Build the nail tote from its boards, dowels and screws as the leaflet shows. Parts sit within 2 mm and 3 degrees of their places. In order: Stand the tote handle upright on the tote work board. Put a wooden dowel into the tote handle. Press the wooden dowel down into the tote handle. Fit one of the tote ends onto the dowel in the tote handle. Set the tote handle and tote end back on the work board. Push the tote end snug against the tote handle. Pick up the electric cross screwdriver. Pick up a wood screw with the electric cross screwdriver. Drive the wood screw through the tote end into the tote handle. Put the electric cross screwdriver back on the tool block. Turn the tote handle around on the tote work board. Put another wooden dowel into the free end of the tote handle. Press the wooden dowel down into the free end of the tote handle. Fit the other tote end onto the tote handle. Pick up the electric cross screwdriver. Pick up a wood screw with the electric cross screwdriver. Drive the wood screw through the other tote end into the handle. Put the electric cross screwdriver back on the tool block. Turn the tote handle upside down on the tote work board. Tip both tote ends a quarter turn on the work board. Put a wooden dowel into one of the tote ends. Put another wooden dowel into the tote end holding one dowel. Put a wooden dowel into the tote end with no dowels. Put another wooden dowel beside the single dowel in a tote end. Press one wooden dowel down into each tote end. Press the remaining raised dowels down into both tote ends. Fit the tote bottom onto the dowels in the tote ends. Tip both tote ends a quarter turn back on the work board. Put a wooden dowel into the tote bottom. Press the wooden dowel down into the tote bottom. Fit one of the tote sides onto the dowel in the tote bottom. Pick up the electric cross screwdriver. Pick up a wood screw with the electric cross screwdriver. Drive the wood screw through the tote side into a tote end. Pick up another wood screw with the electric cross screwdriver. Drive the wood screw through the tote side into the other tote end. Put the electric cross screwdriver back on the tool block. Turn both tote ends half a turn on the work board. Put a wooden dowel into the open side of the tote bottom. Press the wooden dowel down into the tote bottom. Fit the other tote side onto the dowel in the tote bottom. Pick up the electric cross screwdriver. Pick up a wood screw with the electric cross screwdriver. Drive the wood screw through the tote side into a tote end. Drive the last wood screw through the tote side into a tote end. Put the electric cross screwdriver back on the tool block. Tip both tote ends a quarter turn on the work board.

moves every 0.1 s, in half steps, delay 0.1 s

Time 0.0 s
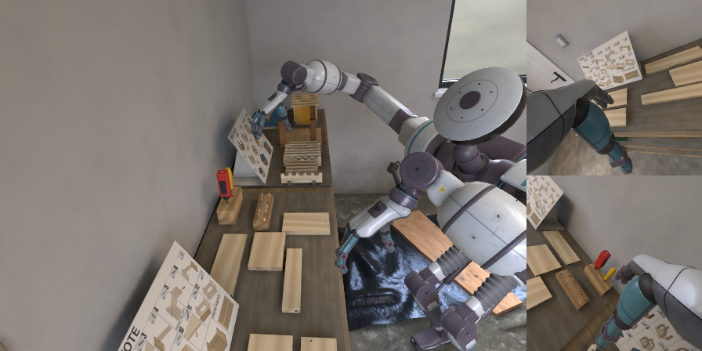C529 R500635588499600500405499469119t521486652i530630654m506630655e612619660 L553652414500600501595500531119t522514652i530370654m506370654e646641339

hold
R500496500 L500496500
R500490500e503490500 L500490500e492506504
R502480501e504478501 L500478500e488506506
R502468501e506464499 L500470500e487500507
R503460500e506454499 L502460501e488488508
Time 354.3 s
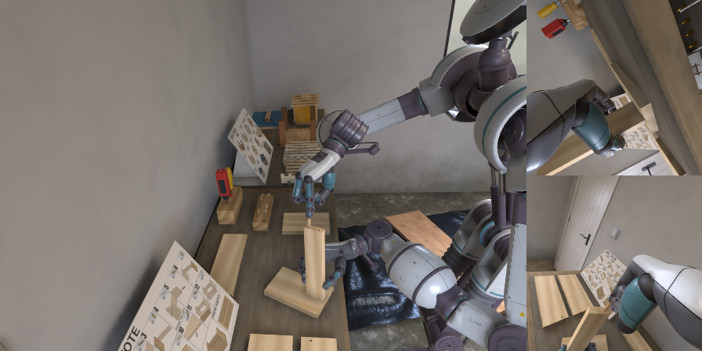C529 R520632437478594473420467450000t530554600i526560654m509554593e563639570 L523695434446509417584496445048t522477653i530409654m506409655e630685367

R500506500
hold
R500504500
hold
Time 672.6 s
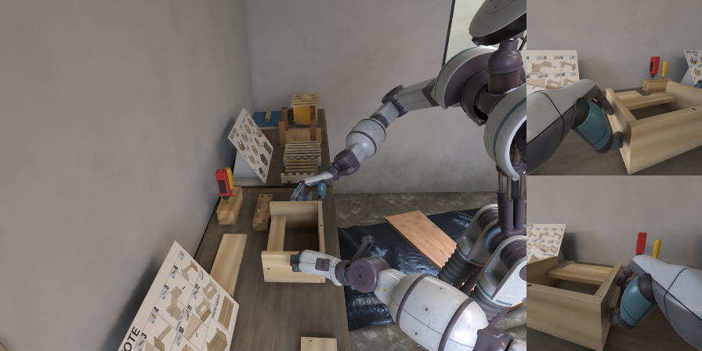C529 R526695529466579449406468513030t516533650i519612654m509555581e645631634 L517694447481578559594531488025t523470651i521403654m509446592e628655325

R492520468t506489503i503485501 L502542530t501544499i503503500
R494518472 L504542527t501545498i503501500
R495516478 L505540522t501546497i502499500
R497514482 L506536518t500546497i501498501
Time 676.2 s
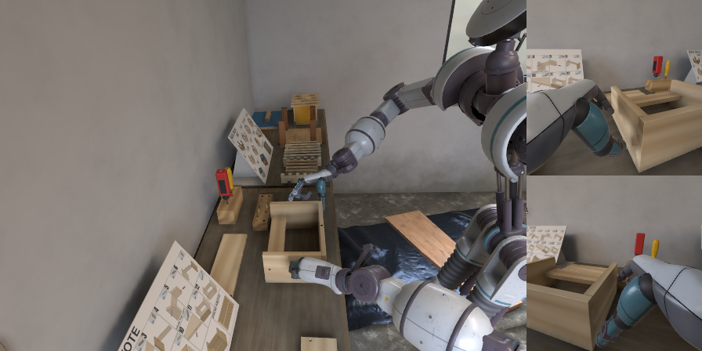C529 R526695534467578447406467511084t522488652i522628653m509555593e648629635 L517697442480578559594533489041t521485653i521400655m509446593e631653324

hold
R500498500
R501490506i500501500
R501480511
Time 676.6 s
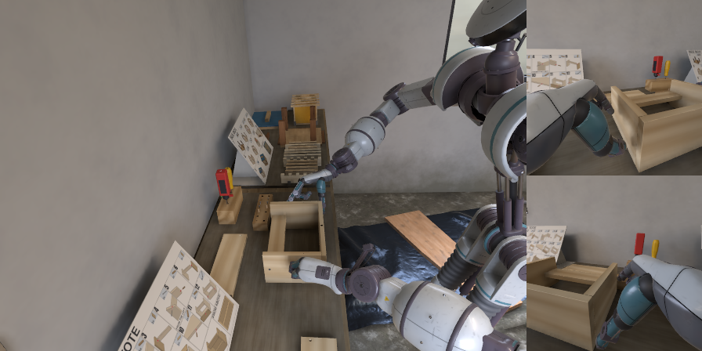C529 R526695534467578447406467511085t521486652i522629653m509555593e648628635 L517697442480578559594533489041t521485653i521400655m509446593e631653324

R497468523500504500500
R491464534503508500500t500502501i500498501
R481470549505516497500t500505501i500495501
R474482561507522495500t500509501i500492501
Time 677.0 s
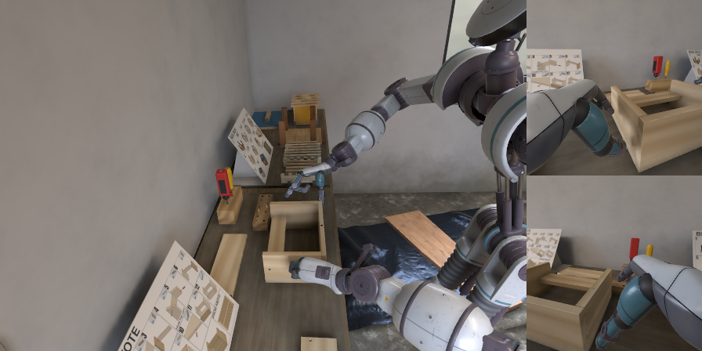C529 R525688539465579449407467514083t522487652i522627654m509555593e650624637 L517697442480578559594533489041t521485653i521400655m509446593e631653324

R468490569507526495500t500511501i500490501
R465494569508528493500t500512501i500490500
R465496569508528493500i500489500e487488503
R463494568511528493500i500489500
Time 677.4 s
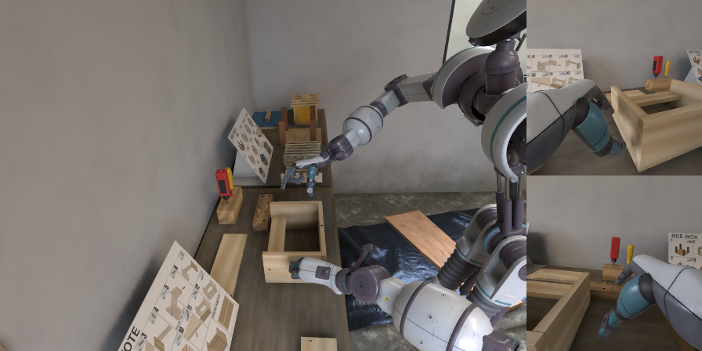C529 R518686553460582459409470529063t522501656i522614655m509555593e650620639 L517697442480578559594533489041t521485653i521400655m509446593e631653324

R465494566511526493500t499501498i499489496 L500500500
R466492565510526490500t499504499i500489490
R466494565509524489500t500508500i502490485
R467494561509522489500t501509498i503491484
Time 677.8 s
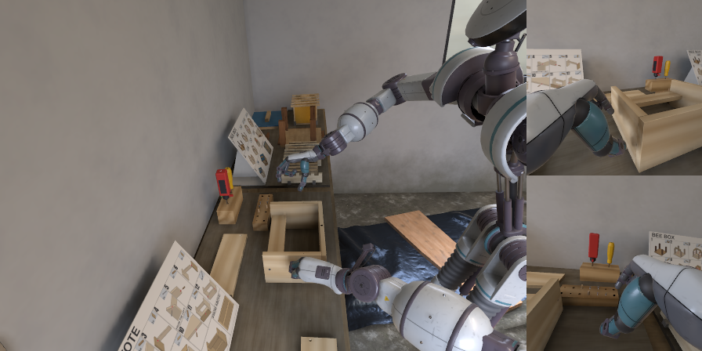C529 R511685567459587472414473543051t521505653i522598648m509555593e647618639 L517697442480578559594533489041t521485653i521400655m509446593e631653323

R471496549509520492500t501510493i503491490
R478498536508516493500t502510486i502491495
R488500518t502510482i501490499
R492498507503504500500t501510486i501490500
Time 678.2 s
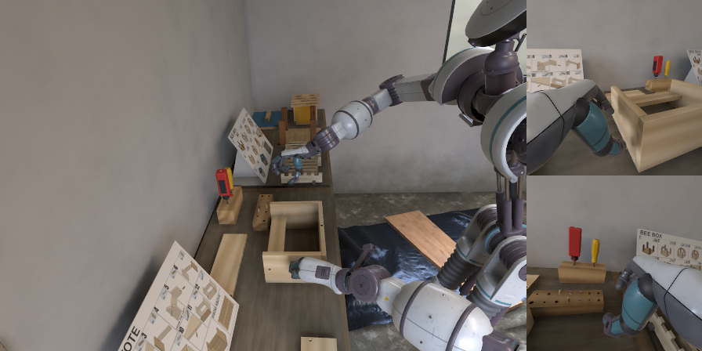C529 R506684577461590480418476552032t523519644i525587635m509555593e643619638 L517697442480578559594533489041t521485653i521400655m509446593e631653324

R497500497501504498500t500510492i500495500
R493502492501504498500t500510497i500496500
R485504480504506495500i500498500
R474508469506510492500t500506500e449530477
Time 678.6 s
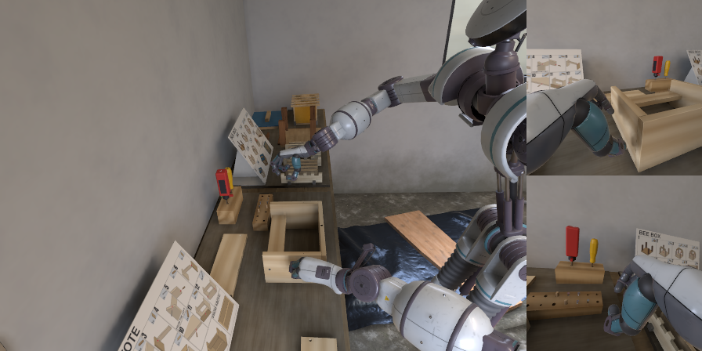C529 R505684576461590482419476554016t524531633i526579635m509555593e641620637 L517697442480578559594533489041t521485653i521400655m509446593e631653324

R462510454509516489500t500502500e424544464
R451508446510520488500t500503500
R449514439510522485500t500503500
R448510437511520486500t500504500
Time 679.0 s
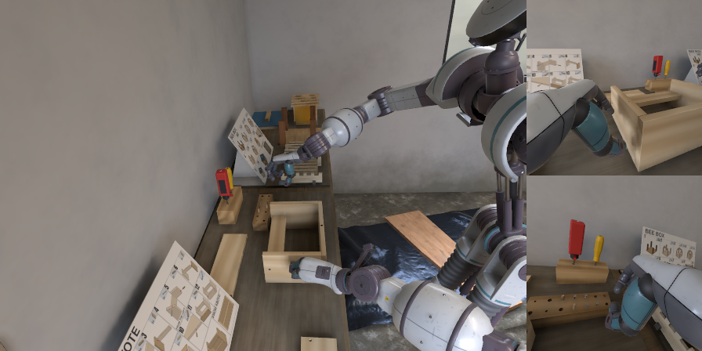C529 R497687568467594491424479562011t524535633i526578635m509555593e628628631 L517697442480578559594533489041t521485653i521400655m509446593e631653324

R448510437513520484500t500501499i500498499m500500499
R448512437514520483500t500499500i500499500e389540418
R448512437512520482500t500499500m500499500e390530414
R448512437514518483500t500502500i500499500m500500499e397524412
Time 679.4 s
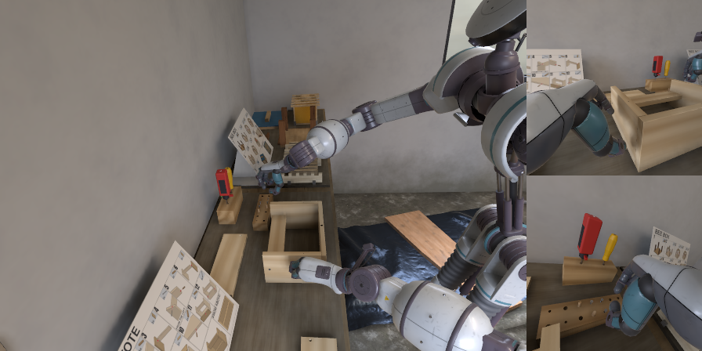C529 R487689556476597502431482570009t524537633i526577635m509555592e607639617 L517697442480578559594533489041t521485653i521400655m509446593e631653324

R451514440513516484500t500502500i500501500m500500501e406520409
R456518449511514486500e421516416
R468528464509512489500e446514433
R482534478505508494500e468514454
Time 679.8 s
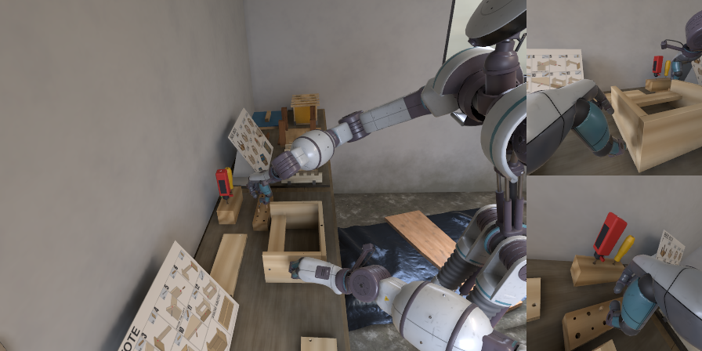C529 R478692545488599511437484576007t524539633i526578635m509554593e589643600 L516697442480578559594533489041t521485653i521400655m509446593e631653324

R493534489503504497500
R498522499
R500512500
hold
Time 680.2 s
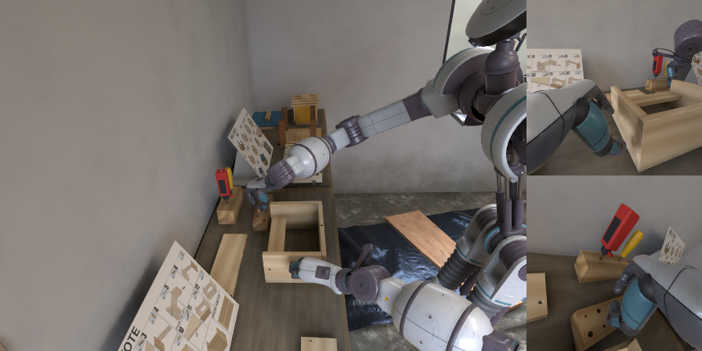C529 R477697544490599513439484578007t524539633i526578635m509555593e585645593 L517697442480578559594533489041t521485653i521400655m509446593e631653324

hold
hold
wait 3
R499496502
hold
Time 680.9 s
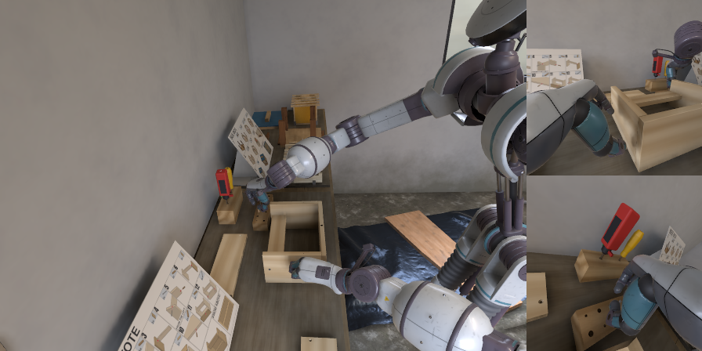C529 R477698543490599513439484578007t524539633i526578635m509555593e585645593 L517697442480578559594533489041t521485653i521400655m509446593e631653324

hold
hold
R502506501
R505512504
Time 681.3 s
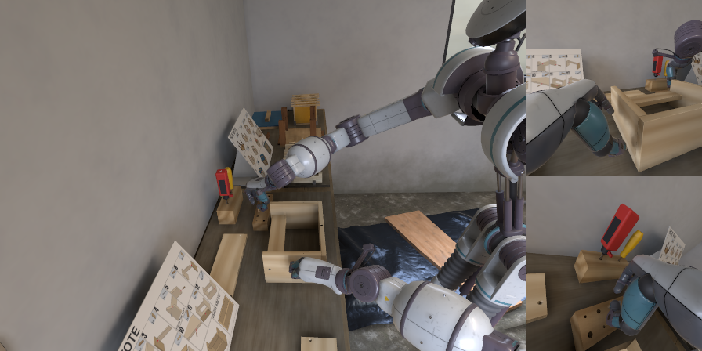C529 R477697544490599513439484578007t524539633i526578635m509555593e585645593 L517697442480578559594533489041t521485653i521400655m509446593e631653324

R506518505
R506520505
R503522503
R503522500
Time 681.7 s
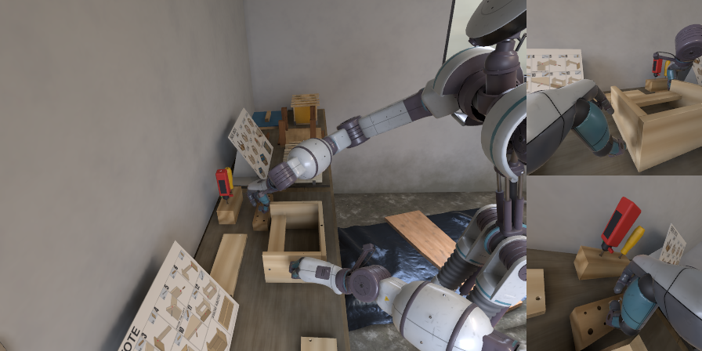C529 R478701545490599513439484578007t524539633i526578635m509555593e586646594 L517697442480578559594533489041t521485653i521400655m509446593e631653324

R501516498
R500512500
hold
hold
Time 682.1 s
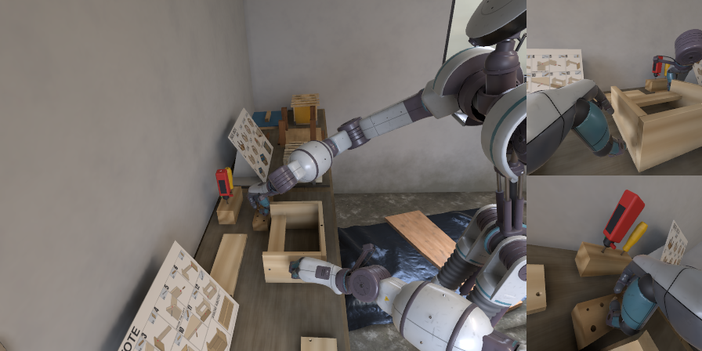C529 R478704544490599513439484578007t524539633i526578635m509555593e587648593 L517697442480578559594533489041t521485653i521400655m509446593e631653324

hold
R500500500
R500502500
R500504500
R500506500
hold
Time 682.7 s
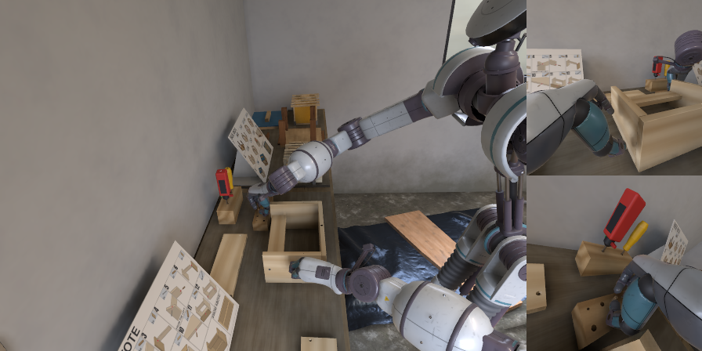C529 R478704545490599513439484578007t524539633i526578635m509555593e587648593 L517697442480578559594533489041t521485653i521400655m509446593e631653324

R499504502
R499504502t501500501
hold
hold
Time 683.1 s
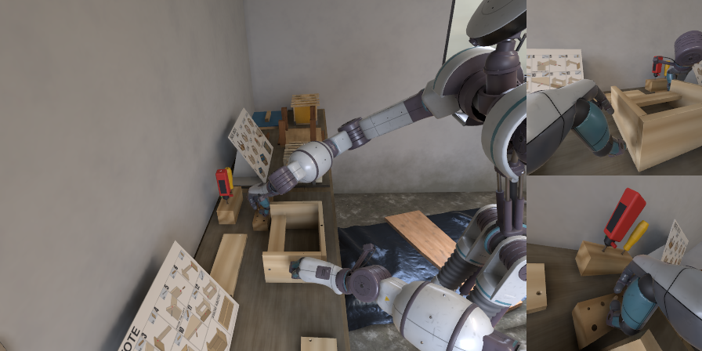C529 R478704544490599512439484578007t524539632i526578635m509555593e587648593 L517697442480578559594533489041t521485653i521400655m509446593e631653324

hold
Rt500502501i500497500
Rt500504501i500495500
hold
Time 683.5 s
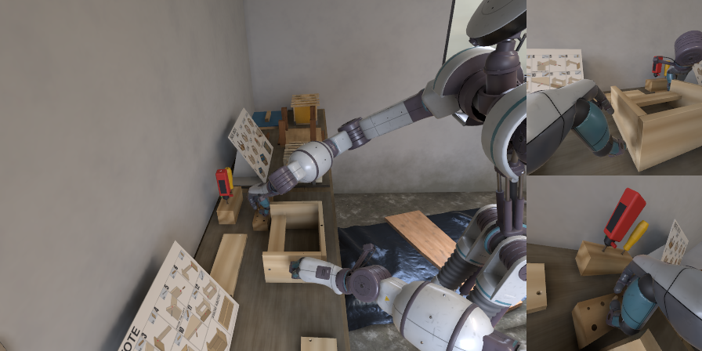C529 R478704544490599512439484578006t524540633i526578635m509555593e587648593 L517697442480578559594533489041t521485653i521400655m509446593e631653324

Rt500503500i500495500
Rt500502500i500495500
Rt500502500i500495500
Rt500502501i500495500
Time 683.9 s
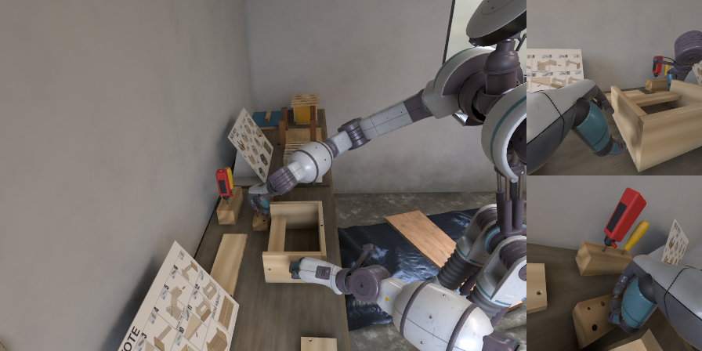C529 R478705544490599512439484578000t524544632i527571635m509555593e587648593 L517697442480578559594533489041t521485653i521400655m509446593e631653324

Rt500499500i500499499
R499504502t501501499i501498498m500500497
Rm500499496
Rt501503500i501497499
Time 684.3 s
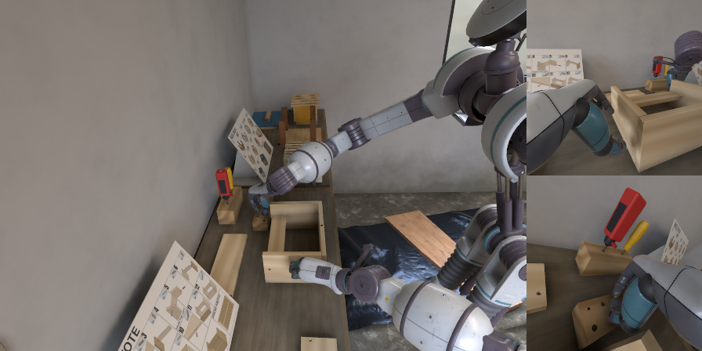C529 R478705544490599512439484578000t524544632i527569635m509555593e587648593 L517697442480578559594533489041t521485653i521400655m509446593e631653324

R500504500i500497499m500500496
Rm500500496
Rm500500496
Rm500500496
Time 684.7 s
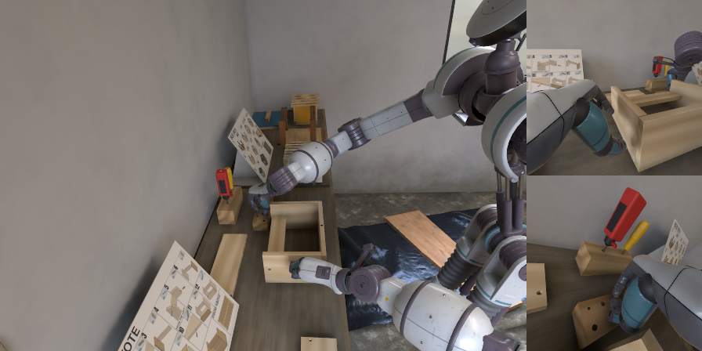C529 R478705544490599512439484578000t524545632i527569635m509554587e587648593 L517697442480578559594533489041t521485653i521400655m509446593e631653324

Rt501502499m500500496
hold
Rm500501497
hold
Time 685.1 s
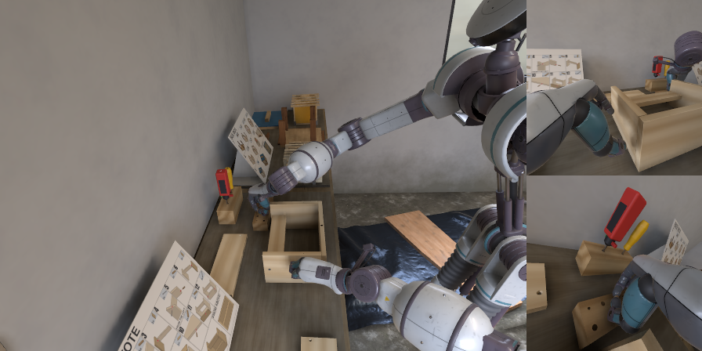C529 R478705544490599512439484578000t524545632i527569635m509554583e587648593 L517697442480578559594533489041t521485653i521400655m509446593e631653324

R499504502
hold
hold
hold
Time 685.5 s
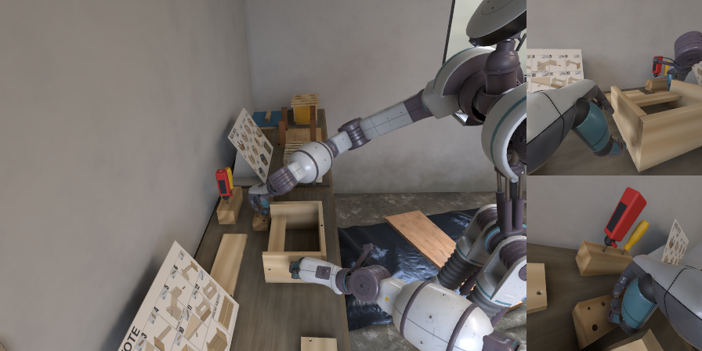C529 R478705544490599512439484578000t524545632i527569635m509555581e587648593 L517697442480578559594533489041t521485653i521400655m509446593e631653324

hold
hold
hold
hold
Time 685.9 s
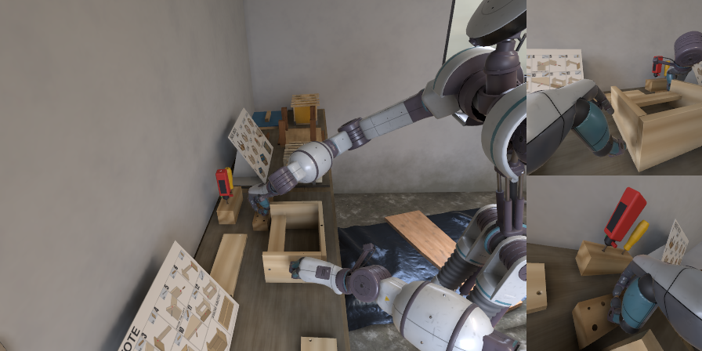C529 R478705544490599512439484578000t524545632i527569635m509555581e587648593 L517697442480578559594533489041t521485653i521400655m509446593e631653324

hold
hold
hold
R500500500
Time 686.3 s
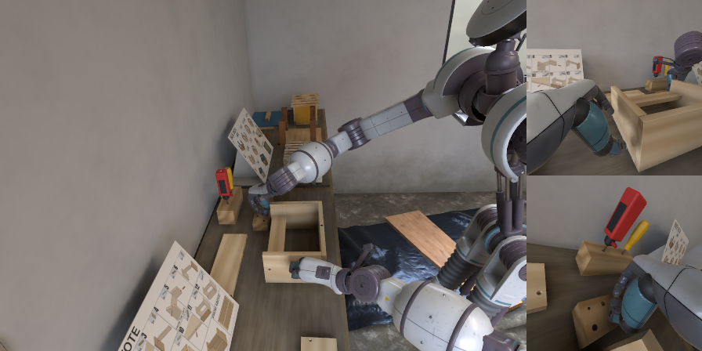C529 R478705544490599512439484578000t524545632i527569635m509555581e587648593 L517697442480578559594533489041t521485653i521400655m509446593e631653324

R502496501
R500490503
R499482502
R500474500
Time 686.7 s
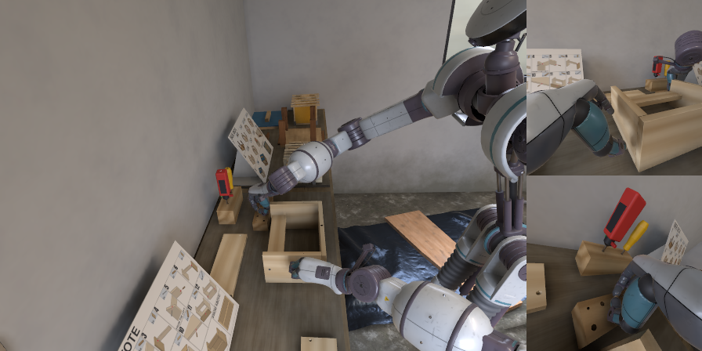C529 R478704545490599512439484578000t524544632i527568635m509555581e587648593 L516697442480578559594533489041t521485653i521400655m509446593e631653324

R500468500
R501456498500498500500
R504444495500494500500e495476516
R510426490500486500500e499466527
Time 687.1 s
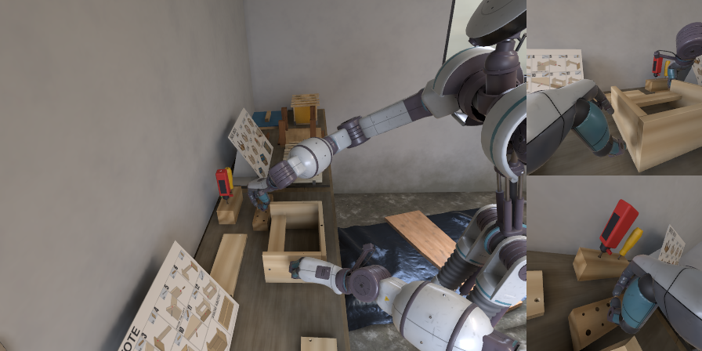C529 R478697545490599512439484577000t524544632i527568635m509555581e587646594 L517697442480578559594533489041t521485653i521400655m509446593e631653324

R517414485500476500500e504460537
R528406479501468498500e512460543
R537412470500464497500e516462544
R548430456498462499500e520470539
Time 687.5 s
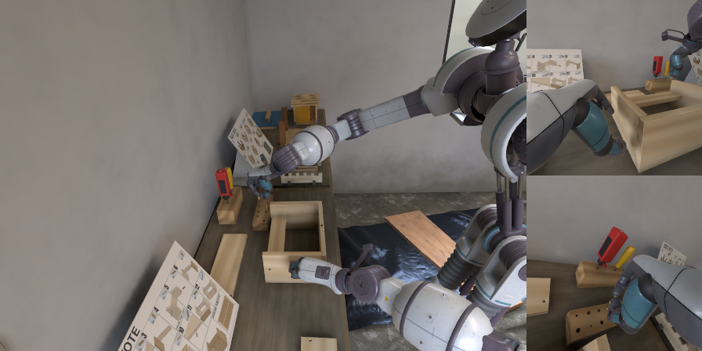C529 R481681542488599512428483568000t524544632i527568635m509555581e588639601 L517697442480578559594533489041t521485653i521400655m509446593e631653324

R559454445498462499500e524480534
R572480432498460499500e526492528
R580494426498460499500e525500523
R584500424498460499500e525504517
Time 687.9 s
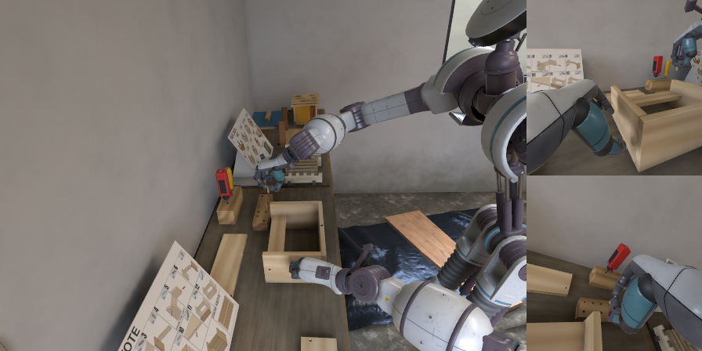C529 R492671531485599508413483546000t524544632i527568635m509555581e592635608 L517697442480578559594533489041t521485653i521400655m509446593e631653324

R585500422498462499500e520504513
R584500421498460499500e517502511
R584504421498460499500e515504507
R583504423498460499500e512506504
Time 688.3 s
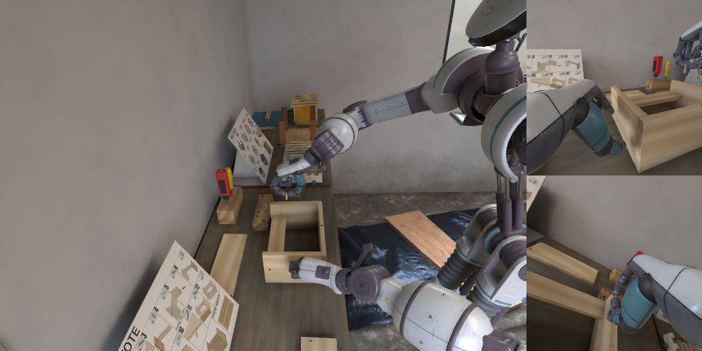C529 R509670515484599504404483521000t524544632i527568635m509555581e596635611 L517697442480578559594533489041t521485653i521400655m509446593e631653323

R583502423498462499500e507506501
R580506426498462499500e504508498
R571506431498466499500e503510497
R555518447500474497500
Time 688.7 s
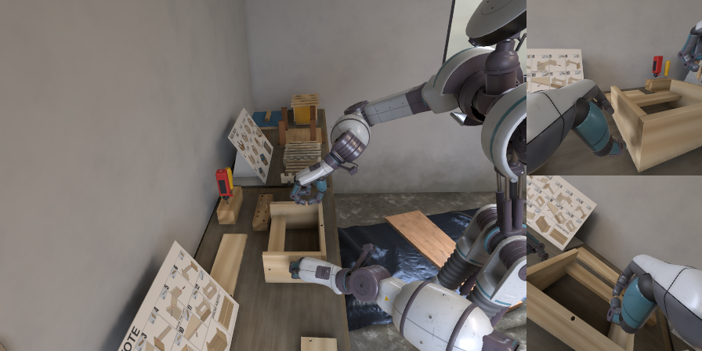C529 R525671500483599500402483495000t524544632i527568635m509555581e597636611 L517697442480578559594533489041t521485653i521400655m509446593e631653324

R536526465498482499500
R519530482498490499500
R507524495498496499500
R500512500
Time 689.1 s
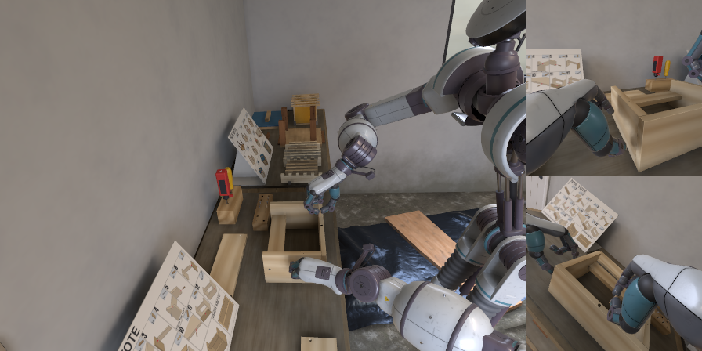C529 R534675492484599498403483482000t524544632i527568635m509555581e599640610 L517697442480578559594533489041t521485653i521400655m509446593e631653324

hold
R500502500
hold
hold
R502504494
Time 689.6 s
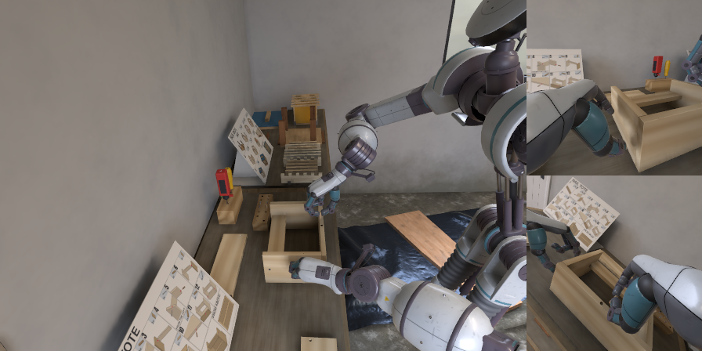C529 R534677492484599497403484481000t524544632i527568635m509555581e599640610 L517697442480578559594533489041t521485653i521400655m509446593e631653324

R504506488
R508510483
R508510483
R506512489
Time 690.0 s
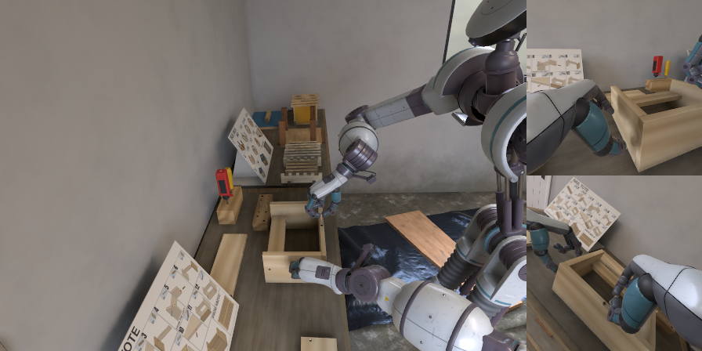C529 R534678490484599497403484481000t524544632i527568635m509555581e599642609 L517697442480578559594533489041t521485653i521400655m509446593e631653324

R502508494
R500506500
R500502500
hold
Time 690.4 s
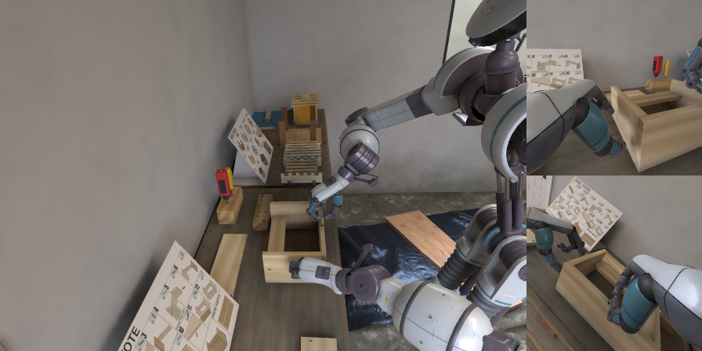C529 R535680489484599497403484481000t524544632i527568635m509555581e598643607 L517697442480578559594533489041t521485653i521400655m509446593e631653324

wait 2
R501502498
R501504498
R501506498
R500506500
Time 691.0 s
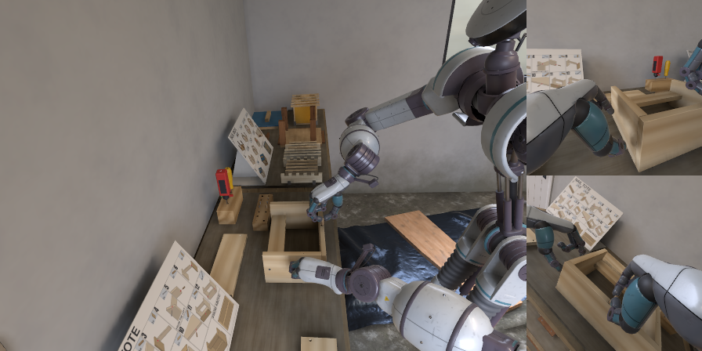C529 R535680489484599497403484481000t524544632i527568635m509555581e599644607 L517697442480578559594533489041t521485653i521400655m509446593e631653324

R500506500
R500506500
R500506500
R500500500
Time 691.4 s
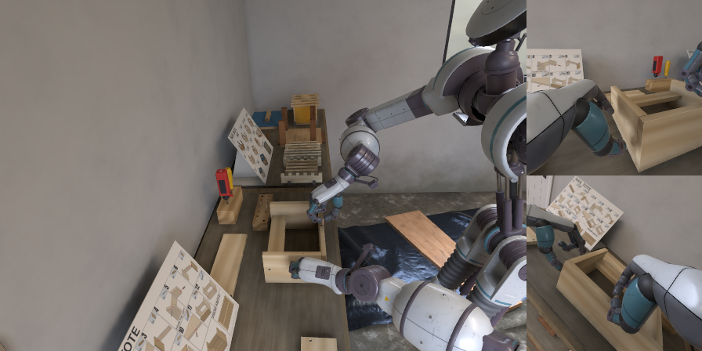C529 R535681488484599497403484481000t524545632i527568635m509555581e599644607 L517697442480578559594533489041t521485653i521400655m509446593e631653324

hold
hold
hold
hold
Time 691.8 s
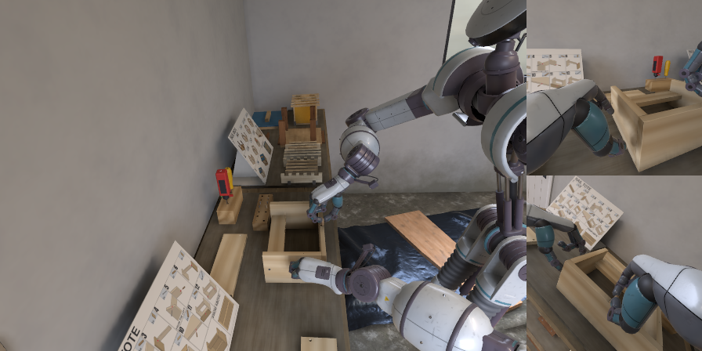C529 R535681488484599497403484481000t524544632i527568635m509555581e599644607 L517697442480578559594533489041t521485653i521400655m509446593e631653324

hold
hold
hold
hold
